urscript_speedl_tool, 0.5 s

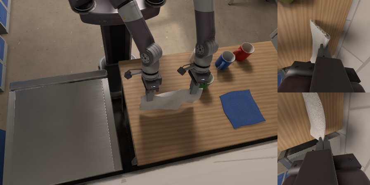R 102 756 297, 8 92 -39, 20 -40 -90, 6. L 305 757 336, 4 91 -40, 11 -40 -91, 3. Camera 987, 7 92 39, 100 -7 0

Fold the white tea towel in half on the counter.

speedl(in_tool([0.001, 0.000, 0.004, 0.00, 0.00, 0.00]), a=5) # right
rq_move(247) # right
speedl(in_tool([0.001, 0.000, 0.003, 0.00, 0.00, 0.00]), a=5) # left
rq_move(242) # left
